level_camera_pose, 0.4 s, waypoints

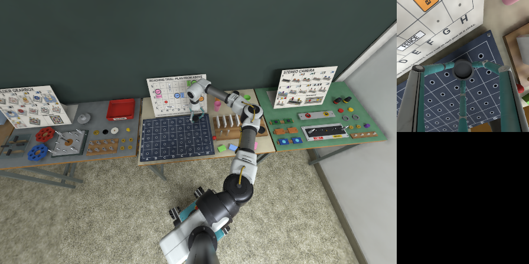R -27 978 631, 0 100 0, 59 0 -81, 50, tips 0 -31 199, 27 16 199, -28 16 199. Base. Head -36 62. Camera 1032, 0 89 46, 100 0 0
R493744408500600500559500419050t500500500i500500500m500500500 B500500500 E500500

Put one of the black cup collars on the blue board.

R494745408500600500558500419036t500516496i479488493m522488493 E501500
